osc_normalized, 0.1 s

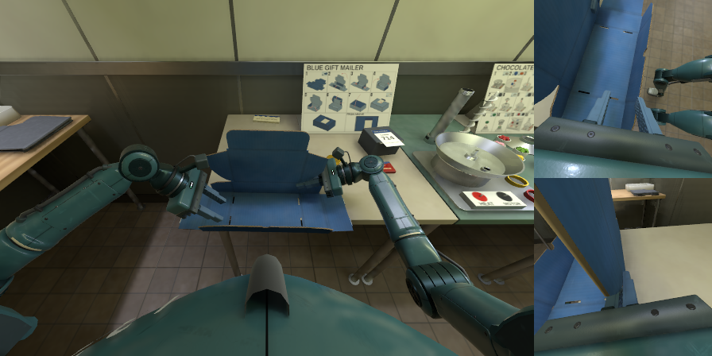R 525 -106 61, 8 91 -40, 98 -1 18, 3. L 400 125 103, 6 -57 -82, -100 0 -8, 44. Base. Head 0 46. Camera 109 0 515, 70 0 -71, 0 -100 0

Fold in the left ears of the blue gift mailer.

[-0.029, 0.001, -0.011, -0.002, -0.143, 0.002, 1.00, 0.109, 0.128, -0.003, 0.070, -0.064, 0.031, 0.10, 0.000, 0.000, 0.000, 0.000, 0.000]
